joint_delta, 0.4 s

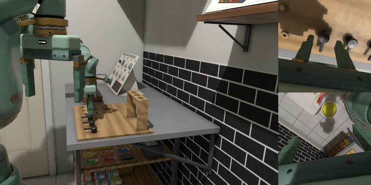R joints 58 62 -39 123 145 -149 43, 385 -314 257, -1 0 -100, -94 34 0, 110. L joints 67 45 -90 115 91 -96 -64, 382 176 57, 1 -1 -100, 25 -97 1, 44. Torso joints 361. Base. Camera 536 -784 375, 6 97 -23, 100 -6 3

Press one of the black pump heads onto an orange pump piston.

R499500501500500500500500 L464490497464453535472500
